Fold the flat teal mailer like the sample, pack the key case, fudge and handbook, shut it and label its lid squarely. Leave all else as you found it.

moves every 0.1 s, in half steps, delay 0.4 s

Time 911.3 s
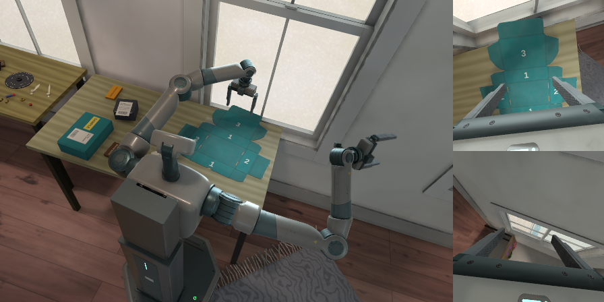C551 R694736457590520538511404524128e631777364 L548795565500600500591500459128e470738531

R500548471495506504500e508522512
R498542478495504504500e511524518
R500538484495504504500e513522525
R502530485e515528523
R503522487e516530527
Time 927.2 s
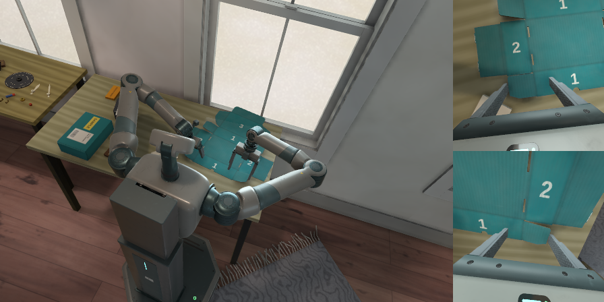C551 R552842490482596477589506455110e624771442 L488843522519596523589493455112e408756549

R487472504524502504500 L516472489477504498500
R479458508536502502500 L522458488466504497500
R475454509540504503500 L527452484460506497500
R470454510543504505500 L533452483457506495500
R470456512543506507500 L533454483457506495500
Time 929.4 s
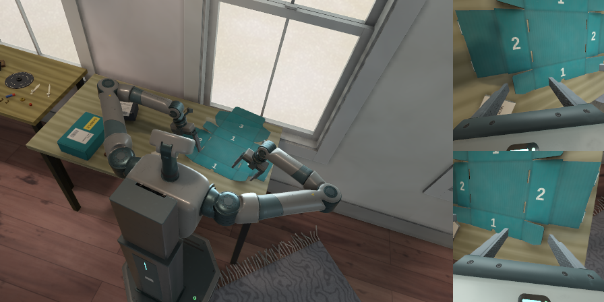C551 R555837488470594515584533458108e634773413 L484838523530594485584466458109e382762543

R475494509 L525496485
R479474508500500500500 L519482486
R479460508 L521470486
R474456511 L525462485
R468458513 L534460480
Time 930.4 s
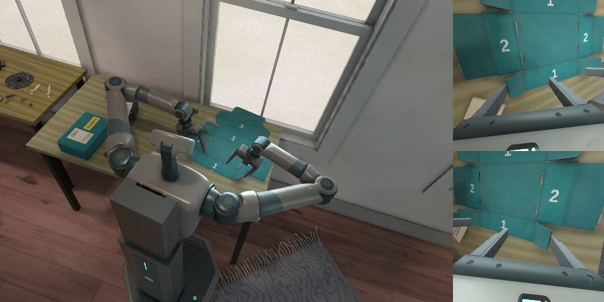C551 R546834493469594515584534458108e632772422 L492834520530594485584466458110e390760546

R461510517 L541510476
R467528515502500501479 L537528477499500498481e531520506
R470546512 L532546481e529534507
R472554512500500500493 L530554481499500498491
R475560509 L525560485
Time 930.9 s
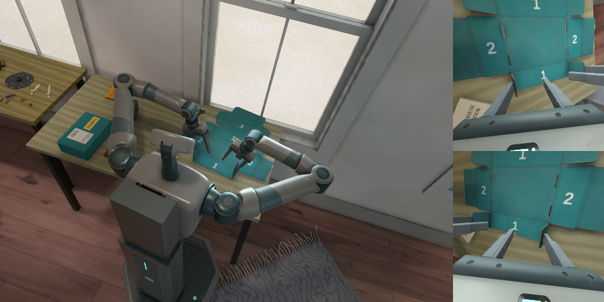C551 R537830497469594515584534457080e627768435 L502830515530594485584466458080e403756548

R481562507 L519562486
R488548501 L512548490
R494528500
hold
hold
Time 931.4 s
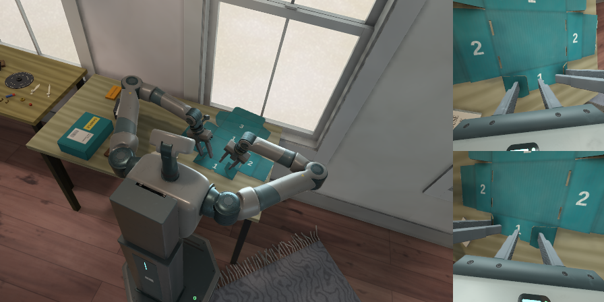C551 R531840500469594515584534457052e624774441 L508840512531594484584466458051e410761550

hold
hold
hold
R527476486499500498506 L478476510501500504507
R556452476498500494523 L452452528504500507524
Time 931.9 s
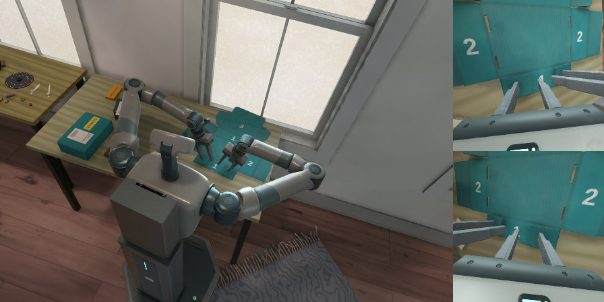C551 R531843500469594515584534458052e624776442 L508843512531594484584465458051e411764550

R592444479494500487500 L433442558508500514500
R610452494491500482516e511450474 L434452583512500520516e442458487
R613472535491500482500e499462502 L465470607510500520500e475474492
R607486572492500486508e487476528 L499486625506500515508e499490498
R601496596496500493500e482492540 L521496637
R604500604499500498508 L525500643501500502508
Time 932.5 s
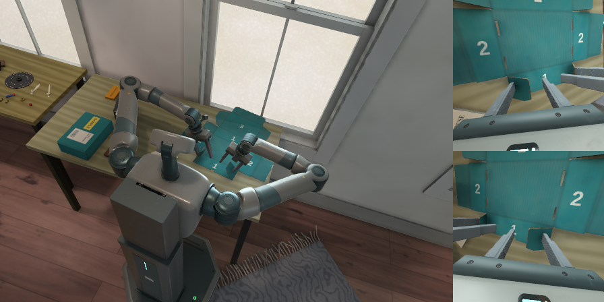C551 R537838498472595514585532457075e626772437 L503838516528595486585469457075e405759549

R605504602 L523502643
R606504599502500501500 L521502642501500496500
R595510596 L524508632
R584516593502500501500 L527516621e542538509
R568524589 L534524607e554534508
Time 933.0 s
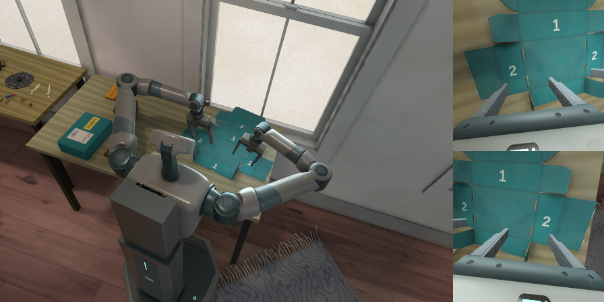C551 R558834511479597509587523456107e627767436 L501834540519598489587478456107e404756548

R555528580504502501503 L535526590502500499503e562534508
R536522556504502499500 L527520561e549528505
hold
R509506510
hold
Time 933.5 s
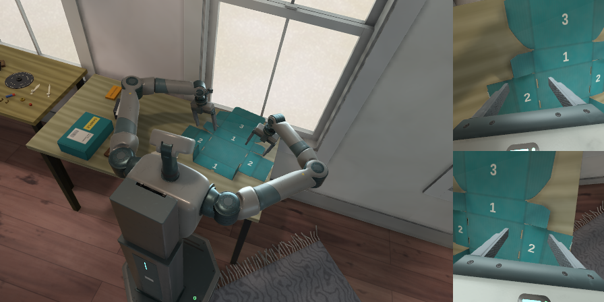C551 R577836532478597510587524457108e623771444 L506836568521597488587476456109e412761550

R501502498 L501500498
hold
hold
hold
hold
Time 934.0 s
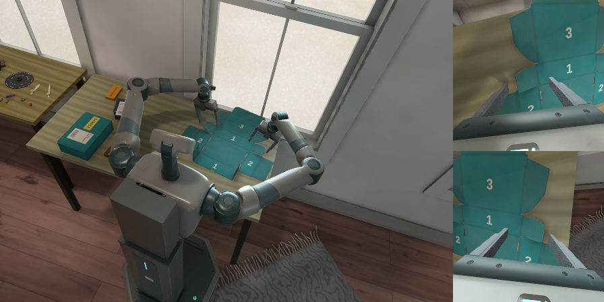C551 R581838538478597511586525456110e622772446 L509838574521597489586476456110e415762550

R494528502495500491500 L516516489504498507500
R489552505491498484500 L529532484508498514500
R483556507489498482500 L534536480509498516500
R485540506 L529530484508498512500
R485520504496500493500 L522514488504500507500
R485504504e475498538 L516504489
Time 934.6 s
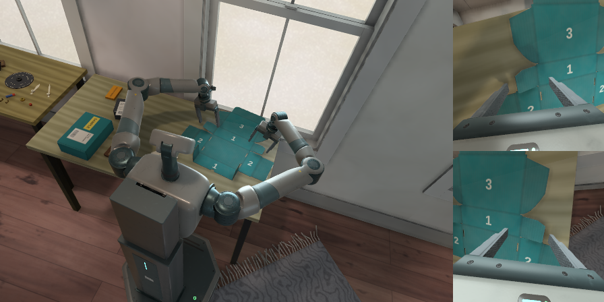C551 R580841538481598509587521456110e621772448 L510840573519598491587479456110e418762550

R487486504503500503500 L512496490499500496500
R490470503507500510500 L509488493495500491500
R485454506509500518500 L507476494493500483500
R477446508512500522500 L507466494490500480500
R466444513512500522500 L510456491490500478500
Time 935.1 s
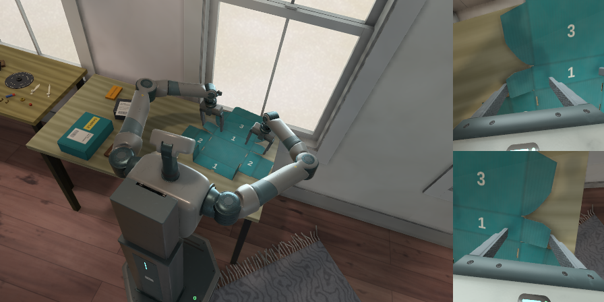C551 R577846540487599506589514456111e618773453 L514843572513599494588486456111e425762550

R459446518510500520500 L510452491490500480500e473508501
R454450521509500516500 L515452487491500482500
R451456524508500514500 L519454486494500485500
R445464526 L528462482
R441474527504500505489 L536468480498500494489
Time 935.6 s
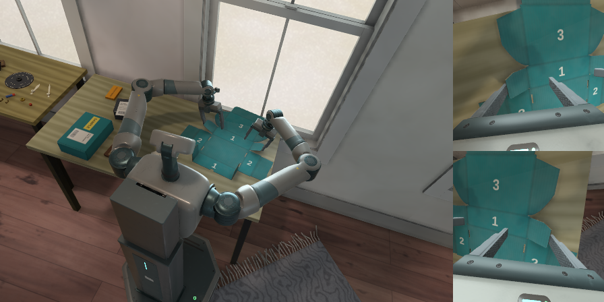C551 R573836542475596512586527457110e619771451 L516837571525596488586473457111e419763550

R442484524 L541480476
R450496522501500502480e459498555 L541490476498500501469
R457514518 L540510479
R465532516501500502480 L536528480500500500480
R468546513 L532544481e532530502
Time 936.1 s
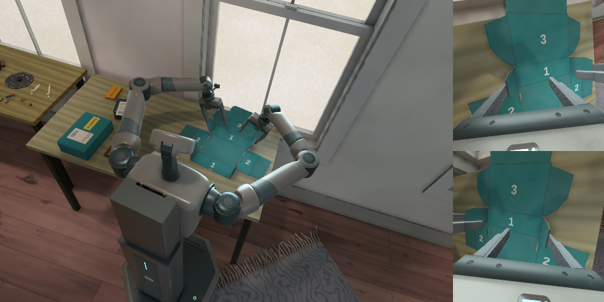C551 R563829547470594515584534458100e617770454 L520830569531594485584466458100e418762550

R474556509500500500492 L528554482500500500492
R477562508 L525560485
R481562505 L520564488500500500500
R488548503 L512548492
L507528494
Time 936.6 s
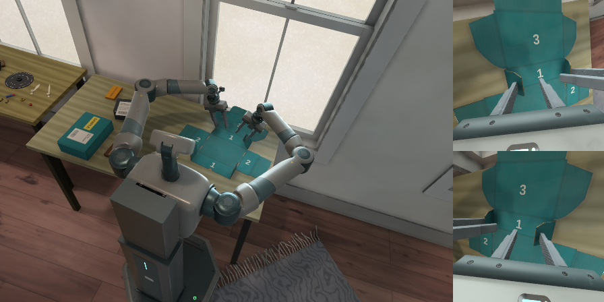C551 R555834551469594515584534458052e613771460 L527833565531594485584466458051e425763550

hold
hold
R501502496
hold
R505498495500500500506 L498496499500500500507
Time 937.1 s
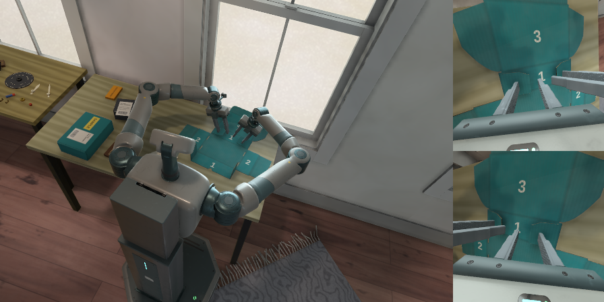C551 R552843552469594515584534458052e611776462 L530843564531594484584465458051e428768550

R526476482499500498500 L475474507502500501500
R551452465498500494520 L447452517504500505518
R567444436494500485500 L412444512509500516500
R568454408487500477516 L389454498513500525516e443450497
R547474383486500471500e518454474 L382474464515500531500e445448495
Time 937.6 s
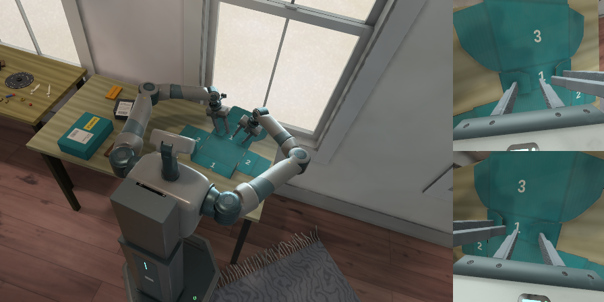C551 R553842552470594515584534458058e611776462 L529842564531594485584466458058e427768550

R528494370484500471508e519462470 L382494441514500529508
R540508368487500475500e524476460 L374508450511500526500
R567516376488500480508e531488446 L364516475508500521508
R592522383491500484500 L355520501507500517500
R598524390492500488500 L357524509506500515500
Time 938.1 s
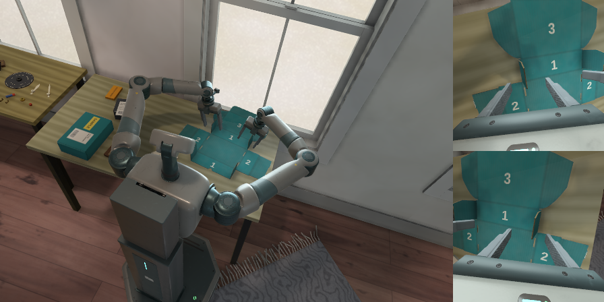C551 R563834538481598510588521456100e617769454 L512834564519598491587479456101e418759550

R577528402493500490500 L380528500503500512500
R548532420 L411532487503500510500e437518490
R523528448 L448526485
R511518472498500499503
L492508494
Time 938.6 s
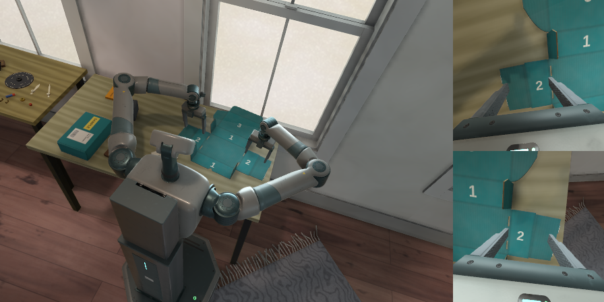C551 R578838513495600503589506455108e627766435 L483838561506600498589493455108e396756547

hold
hold
hold
hold
hold
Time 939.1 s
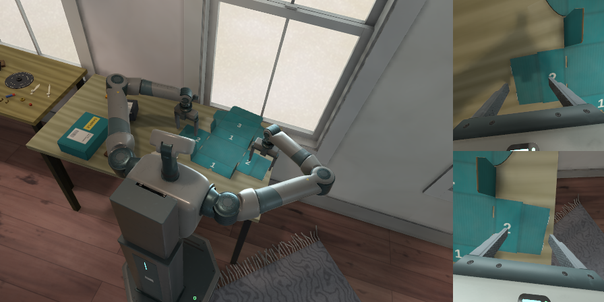C551 R581841506496600502589504455111e629767430 L476841559504600498589496455108e392756546

R503520497 L505516495
R507536496502500499500 L508532492
R505546496 L510542491
R502540499 L510538491
R496528501 L512526492
R490514503 L512514490
R488506503 L514506490
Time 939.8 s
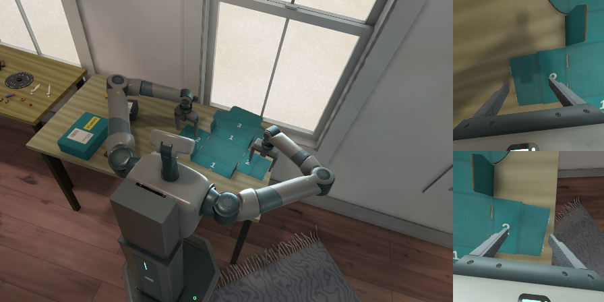C551 R582844506497600502589504455111e629768430 L477844559503600498589496455108e392757546

R487506504499500502500 L514504490
R488502503491500507497 L514500492507500494500
R492496502485500513500 L510496493516498489500
R494490502476498517500 L507490494526498482500
R496484501470498521500 L505482495531498479500
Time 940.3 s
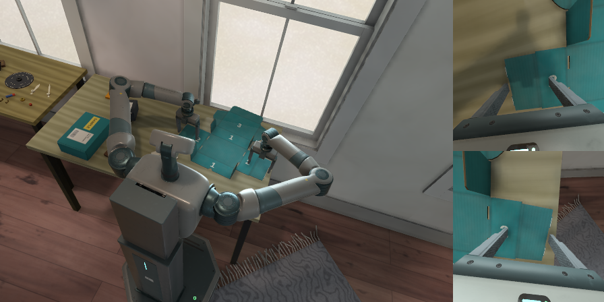C551 R581848507498600501589503455112e629770431 L478848558503600499589497455109e395760547

R494472500470496525500 L507470494532498474500e444500484
R490462501476498525500 L510460491524498475500e446498484
R488454501495498520500 L514452490505500482500e461492488
R483446505515502510500 L518446489485502490500e481488493
R477442508532502504500 L525440485470504496500
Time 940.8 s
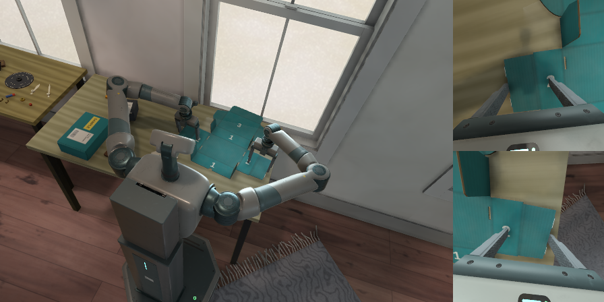C551 R580847508490599488589504455109e627770437 L479847558510599513590497456109e391759546

R470442510540504501500 L534440480462504498500
R461444517540506501500 L544442478460506497500
R459450518538506502500e505480482 L546448477462506498500
R477460508528504503500e503486489 L527458484472504497500
R505474495e505494486 L499472498
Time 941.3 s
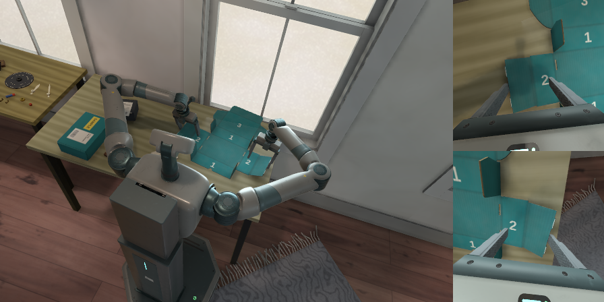C551 R578837508482598489589512456110e627768436 L481837557518598511589489456110e386756544

R532498481e506506484 L472496510
R550526472 L451524520
R552554471 L448554523
R547570475 L456568521
R531560483 L470558512
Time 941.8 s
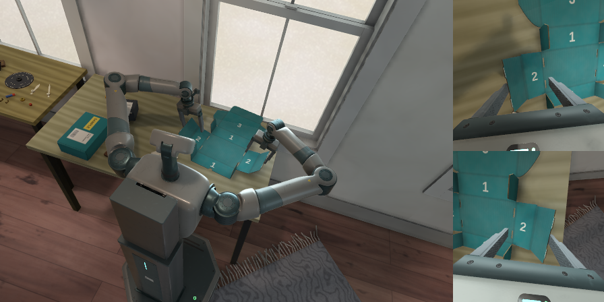C551 R574829510482598509588520457109e629764428 L485829555518598491588480457109e391753545

R518536489
hold
R503504495
hold
hold
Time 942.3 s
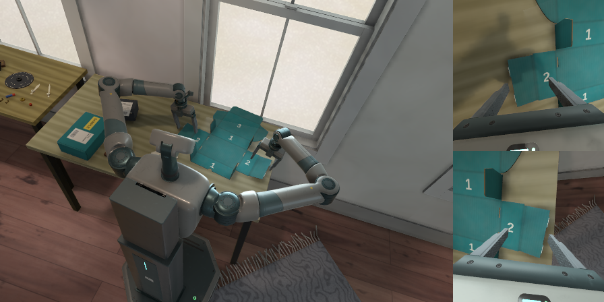C551 R583839506481598509588521457109e632770419 L476839559519598490588479457108e382760544

R495522497 L507520490
R487538497 L512536484
R480540501 L519538480e524522510
R477524506 L522524483
R481502507 L521502486
R485484504 L518482489
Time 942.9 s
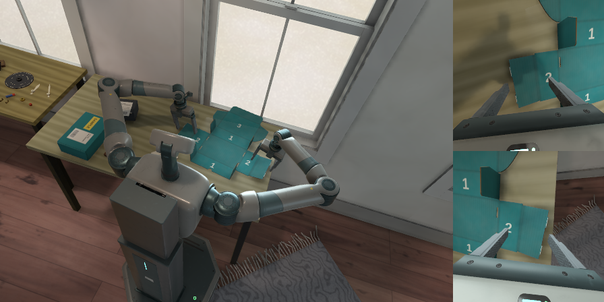C551 R583840506481598510588521457109e632770419 L476840559519598491588479457108e382760544

R487468504501500502500 L516468489499502498500
R481458507501500504500e491480534 L519458486499502496500e507504502
R476454511502500506500 L529452484498500494500e509490502
R470456512504500507500 L534454480498500492500
R472464512 L532462481
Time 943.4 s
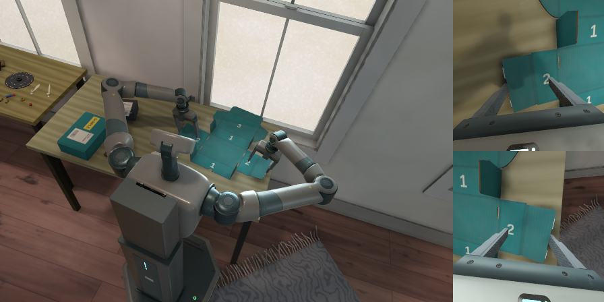C551 R579844507482598509588521457109e632772422 L479844556518598491588480457109e386761545

R477474508504500505474 L525474485499500496475
R485488506 L518486489
R490500503501500502460 L512498492499500498460
R507508494501500502468 L496506499
R521512486500500500464 L481510507499500498465
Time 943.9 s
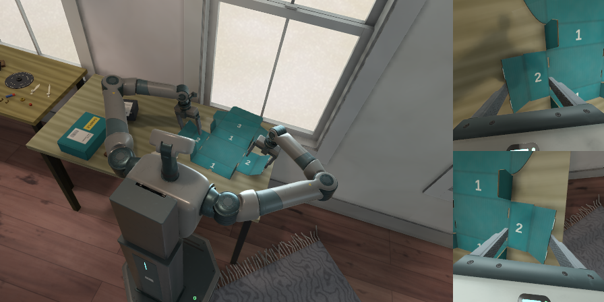C551 R575835509479597510587523457109e631768424 L484835554521597490587477457109e387757545

R531512483 L472510512
R527512484 L474510511
R520508488 L483508507500500500500
hold
hold
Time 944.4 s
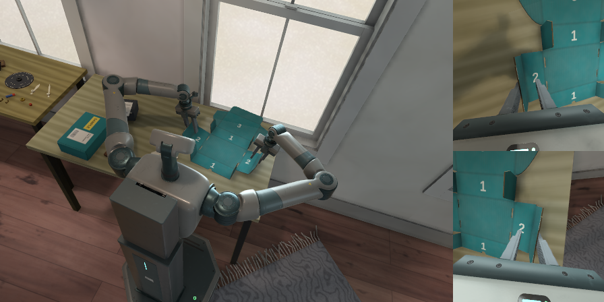C551 R575835509478597511587524457023e631768424 L484834554521597490587476457023e387757545

R503502495500500500480 L499500496500500500480
hold
hold
R507502494
R507498496 L496498501
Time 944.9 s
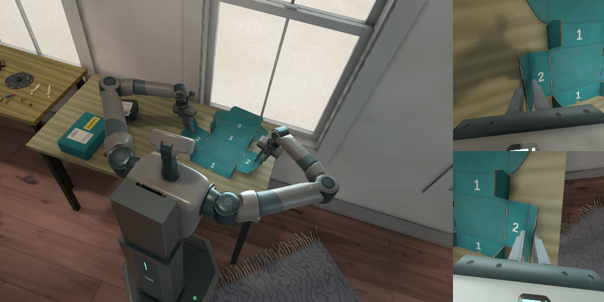C551 R578836508479597511587524457020e632769421 L481836556522597490587476457020e384759544

R503484497496502495500 L499484498504500507500
R500468500495502489500 L503468497506500513500
R490448503494500485500 L514448492509500516500e546460508
R478436510493500481500 L525436485509500518500
R461432517491500482500 L541430476509500518500
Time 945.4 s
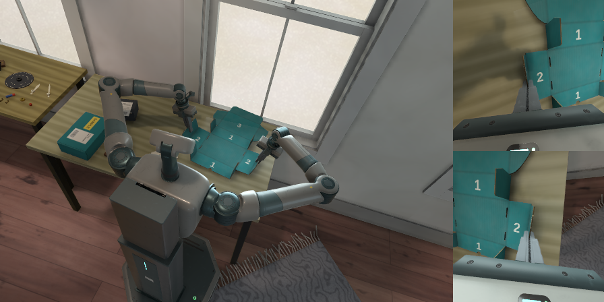C551 R577836508477597511587526457002e632769421 L481836555524596489586474457002e383759544

R445434526491500484510e451440609 L557432467509500516510
R432448531491500484508e443446617 L569446464509500516508
R427466535493500483500e434452622 L576464460509500516500
R421490536493500483500 L581488457509500516500
R419508537494500485497 L583508456508500514497
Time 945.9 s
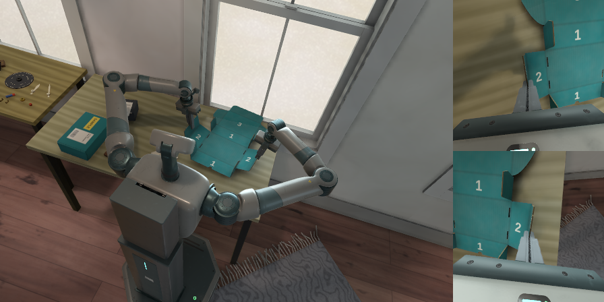C551 R575827509486599507588516456002e629763429 L484827554514599493588484456002e391751545

R439514527495500489500 L563514464505500511500
L539512477
R485516504
R496512499501500502503 L507510494499500498503
L501506496499500498500
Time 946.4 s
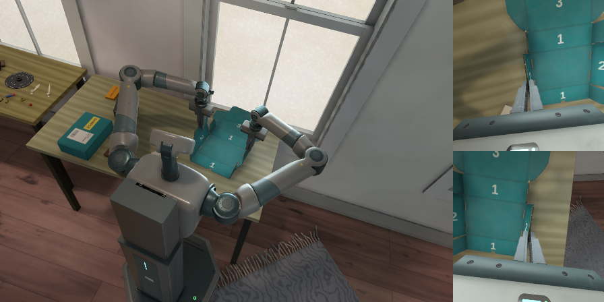C551 R559820517499600501589501455008e616753452 L500820546502600500590499455007e417741546

hold
hold
hold
hold
hold
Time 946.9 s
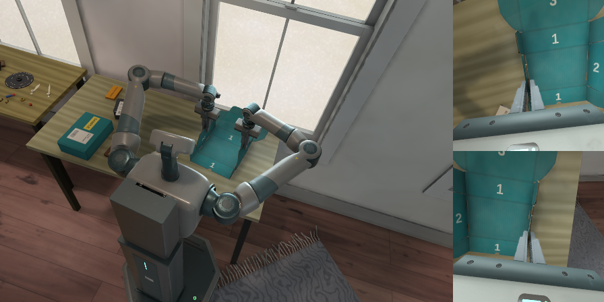C551 R556821519501600500590499456006e615753454 L503821545499600501590501455010e420741546

R518498489501500502522 L485496504499500498523e476508503
R536492480501500502540 L466490513499500498540
R549480474501500502524 L453480519499500498540
R548470472501500502530 L451472520500500500540
R547462475 L455462519500500500530
